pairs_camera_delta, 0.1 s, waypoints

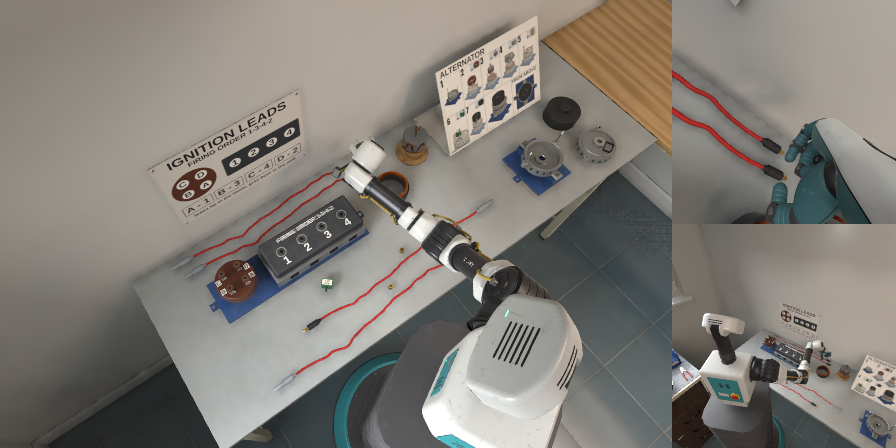R 92 -190 1522, 28 37 89, -39 -80 45, 15, tips 17 26 106, 17 68 108, 6 43 74, -10 40 66, -22 39 59. Base. Camera 1374, -1 -43 -90

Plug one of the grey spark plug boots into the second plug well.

position x=+39 y=-40 z=+34 rotation rx=-2.3 ry=-8.1 rz=-7.4 grip=-1 thumb thumb_x=+0 thumb_y=+0 thumb_z=+0 index index_x=+0 index_y=+0 index_z=+0 middle middle_x=+0 middle_y=+0 middle_z=+0 ring ring_x=+0 ring_y=+0 ring_z=+0 little little_x=+0 little_y=+0 little_z=+0 | base forward=+0 left=+0 turn_left=+0.0
